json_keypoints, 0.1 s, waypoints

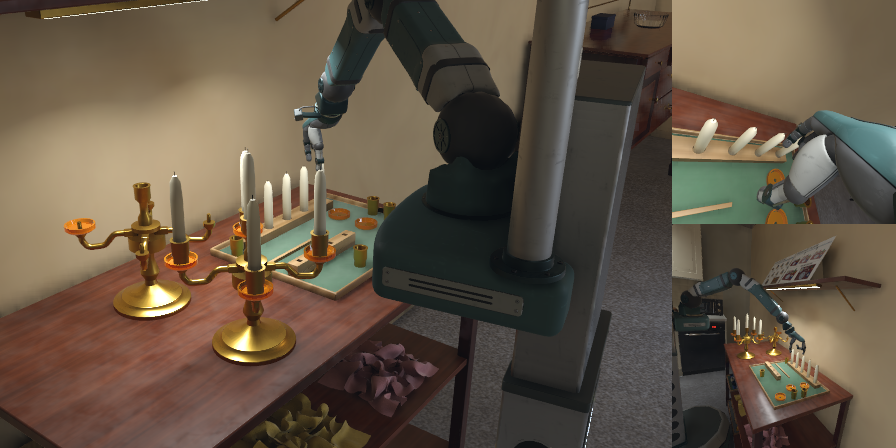R 564 -492 950, 0 1 -100, 70 -72 -1, 44, tips 15 6 125, 15 87 125, 7 44 74. Base. Camera -178 981 1503, 38 -83 -40, -90 -43 2
{"arm": {"points": [564.4, -493.4, 1070.2, 541.8, -469.3, 950.5, 586.4, -515.3, 950.0], "thumb": [15.3, 6.4, 124.6], "index": [14.8, 87.2, 125.4], "middle": [6.6, 43.8, 74.1]}, "base": [0.0, 0.0, 0.000]}

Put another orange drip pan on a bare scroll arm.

{"arm": {"points": [501.6, -548.5, 1020.1, 480.4, -524.5, 900.1, 522.8, -572.3, 900.1], "thumb": [14.5, 6.3, 124.6], "index": [14.9, 87.1, 125.3], "middle": [6.6, 43.2, 72.6]}, "base": [0.1, 0.0, 0.001]}
